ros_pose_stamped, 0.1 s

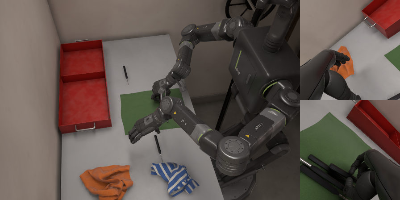R 392 -161 29, 0 0 -100, 100 0 0, 2, tips 18 34 106, 18 57 108, 7 45 65, -10 42 57, -22 41 52. L 520 112 163, 0 0 -100, -100 0 0, 96, tips 15 12 123, 21 -106 124, 4 -106 125, -13 -107 122, -28 -104 102. Base. Camera 622 759 1234, -12 -61 -79, -98 18 0
right_pose: {position: {x: 0.3924, y: -0.1612, z: 0.0293}, orientation: {x: -0.708, y: -0.707, z: 0.000, w: 0.001}}
right_gripper: {position: 0.0015}
right_thumb: {thumb_x: 0.0175, thumb_y: 0.0343, thumb_z: 0.1061}
right_index: {index_x: 0.0185, index_y: 0.0568, index_z: 0.1076}
right_middle: {middle_x: 0.0068, middle_y: 0.0448, middle_z: 0.0646}
right_ring: {ring_x: -0.0101, ring_y: 0.0419, ring_z: 0.0574}
right_little: {little_x: -0.0216, little_y: 0.0409, little_z: 0.0519}
left_pose: {position: {x: 0.5199, y: 0.1116, z: 0.1634}, orientation: {x: 0.707, y: -0.707, z: -0.002, w: 0.000}}
left_gripper: {position: 0.0960}
left_thumb: {thumb_x: 0.0150, thumb_y: 0.0120, thumb_z: 0.1231}
left_index: {index_x: 0.0211, index_y: -0.1057, index_z: 0.1242}
left_middle: {middle_x: 0.0040, middle_y: -0.1062, middle_z: 0.1253}
left_ring: {ring_x: -0.0125, ring_y: -0.1069, ring_z: 0.1215}
left_little: {little_x: -0.0281, little_y: -0.1044, little_z: 0.1022}
base: {forward: 0.0000, left: 0.0000, turn_left: 0.000}

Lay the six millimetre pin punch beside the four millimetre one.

right_pose: {position: {x: 0.3875, y: -0.1304, z: 0.0268}, orientation: {x: -0.714, y: -0.700, z: 0.001, w: 0.001}}
right_gripper: {position: 0.0000}
right_thumb: {thumb_x: 0.0178, thumb_y: 0.0372, thumb_z: 0.1046}
right_index: {index_x: 0.0192, index_y: 0.0538, index_z: 0.1060}
right_middle: {middle_x: 0.0068, middle_y: 0.0449, middle_z: 0.0646}
right_ring: {ring_x: -0.0105, ring_y: 0.0414, ring_z: 0.0578}
right_little: {little_x: -0.0211, little_y: 0.0405, little_z: 0.0525}
left_pose: {position: {x: 0.5198, y: 0.1116, z: 0.1633}, orientation: {x: 0.707, y: -0.707, z: -0.002, w: 0.001}}
base: {forward: 0.0000, left: -0.0001, turn_left: 0.000}
